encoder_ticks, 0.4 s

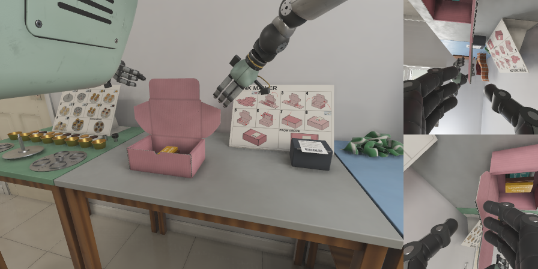R joints 103 64 -115 110 -31 8 -26, 598 -195 1029, 40 58 -71, -91 34 -23, 33, tips 0 -26 145, 23 25 147, 0 25 146, -23 25 147. L joints 92 46 -103 70 -36 63 -41, 639 149 1094, -8 -91 -41, 100 -8 -1, 34, tips 0 27 145, 23 -25 146, 0 -25 147, -23 -25 146. Torso joints 776. Base. Camera -110 -255 1121, 93 19 -31, 19 -98 -2
3223,2781,741,3302,1691,2141,1747,33,0,-26,145,23,25,147,0,25,146,-23,25,147,3097,2566,876,2844,1639,2768,1585,34,0,27,145,23,-25,146,0,-25,147,-23,-25,146,776,0,0,2048

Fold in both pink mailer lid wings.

3223,2781,741,3302,1691,2140,1748,34,0,-27,145,23,25,146,0,25,146,-23,25,146,3044,2534,922,2873,1663,2699,1617,22,0,20,145,23,-18,146,0,-20,147,-23,-18,146,776,0,0,2048
